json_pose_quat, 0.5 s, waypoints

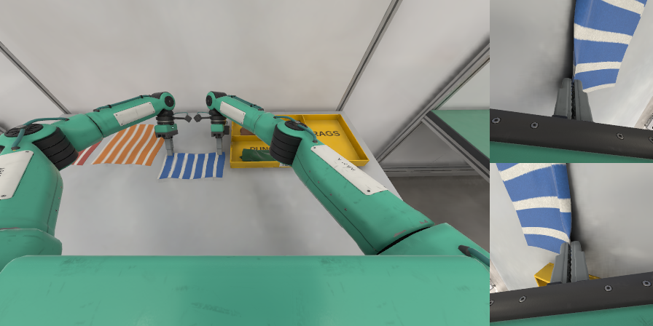R 610 111 820, -57 0 -82, 82 1 -57, 2. L 605 326 820, -57 -1 -82, -82 -2 57, 2. Base. Head 0 52. Camera 132 2 1356, 61 0 -79, 0 -100 0
{"right": {"position": [0.610, 0.111, 0.820], "rotation": [0.213, -0.670, -0.680, 0.210], "gripper": 0.002}, "left": {"position": [0.605, 0.326, 0.820], "rotation": [0.213, 0.683, -0.667, -0.209], "gripper": 0.002}, "base": [0.000, 0.000, 0.000], "head": [0.000, 0.906]}

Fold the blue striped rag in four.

{"right": {"position": [0.608, 0.111, 0.820], "gripper": 0.000}, "left": {"gripper": 0.000}, "head": [0.001, 0.906]}
